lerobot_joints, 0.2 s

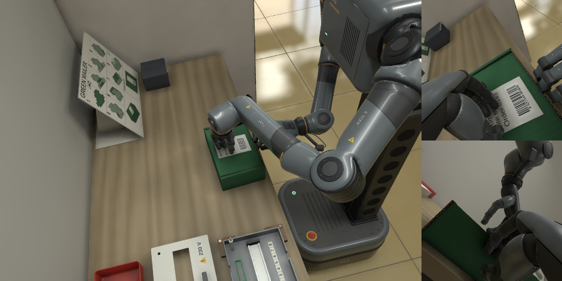R joints -17 18 -62 88 -104 -64 111, 350 4 848, 74 -9 -66, 67 5 74, 15, tips 17 30 123, 25 60 124, 6 61 123, -14 64 121. L joints 48 44 -70 108 67 -59 -10, 461 13 893, -9 19 -98, -16 97 20, 24, tips 16 -28 123, 26 -69 125, 6 -67 125, -14 -66 121. Torso joints 751. Base. Camera 553 726 1776, -3 -65 -76, -98 19 -12
{"right_j1.pos": -17.5, "right_j2.pos": 18.3, "right_j3.pos": -61.6, "right_j4.pos": 88.4, "right_j5.pos": -104.3, "right_j6.pos": -63.7, "right_j7.pos": 111.1, "right_grip.pos": 15, "right_thumb_x.pos": 16.8, "right_thumb_y.pos": 29.9, "right_thumb_z.pos": 123.2, "right_index_x.pos": 24.8, "right_index_y.pos": 60.5, "right_index_z.pos": 123.5, "right_middle_x.pos": 5.6, "right_middle_y.pos": 61.5, "right_middle_z.pos": 123.0, "right_ring_x.pos": -14.1, "right_ring_y.pos": 63.9, "right_ring_z.pos": 120.9, "left_j1.pos": 47.8, "left_j2.pos": 43.8, "left_j3.pos": -69.6, "left_j4.pos": 108.4, "left_j5.pos": 66.9, "left_j6.pos": -58.8, "left_j7.pos": -9.9, "left_grip.pos": 25, "left_thumb_x.pos": 16.4, "left_thumb_y.pos": -27.7, "left_thumb_z.pos": 123.3, "left_index_x.pos": 25.5, "left_index_y.pos": -69.2, "left_index_z.pos": 124.8, "left_middle_x.pos": 5.6, "left_middle_y.pos": -66.5, "left_middle_z.pos": 125.0, "left_ring_x.pos": -14.3, "left_ring_y.pos": -66.4, "left_ring_z.pos": 121.0, "t1.pos": 751.3, "forward.pos": 0.0, "left.pos": 0.0, "turn_left.pos": 0.0}

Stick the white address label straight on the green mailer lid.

{"right_j1.pos": -17.2, "right_j2.pos": 18.0, "right_j3.pos": -61.1, "right_j4.pos": 88.2, "right_j5.pos": -103.6, "right_j6.pos": -63.1, "right_j7.pos": 110.8, "right_grip.pos": 21, "right_thumb_x.pos": 16.9, "right_thumb_y.pos": 29.8, "right_thumb_z.pos": 123.2, "right_index_x.pos": 25.3, "right_index_y.pos": 67.0, "right_index_z.pos": 125.6, "right_middle_x.pos": 5.6, "right_middle_y.pos": 64.9, "right_middle_z.pos": 125.6, "right_ring_x.pos": -14.5, "right_ring_y.pos": 63.6, "right_ring_z.pos": 121.0, "left_j1.pos": 46.6, "left_j2.pos": 44.2, "left_j3.pos": -70.5, "left_j4.pos": 110.3, "left_j5.pos": 65.5, "left_j6.pos": -59.0, "left_j7.pos": -8.3, "left_grip.pos": 27, "left_thumb_x.pos": 16.5, "left_thumb_y.pos": -27.8, "left_thumb_z.pos": 123.4, "left_index_x.pos": 25.6, "left_index_y.pos": -68.6, "left_index_z.pos": 124.9, "left_middle_x.pos": 5.6, "left_middle_y.pos": -71.7, "left_middle_z.pos": 127.0, "left_ring_x.pos": -14.6, "left_ring_y.pos": -65.9, "left_ring_z.pos": 121.0, "t1.pos": 750.8, "forward.pos": 0.0, "left.pos": 0.0, "turn_left.pos": 0.0}
